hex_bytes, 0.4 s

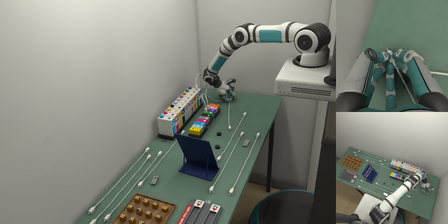R 318 963 1905, 57 78 25, -71 63 -32, 11, tips 0 -17 146, 15 -7 148, 14 4 142, -9 4 142, -9 -8 150. Base. Camera 1775, -5 48 88, 99 10 0

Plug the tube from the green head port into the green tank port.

7E96EE6C0800800800FFF80081F7EF7DB8097E47E77E07E681A7E07E682880E7E47FF7FE7FD
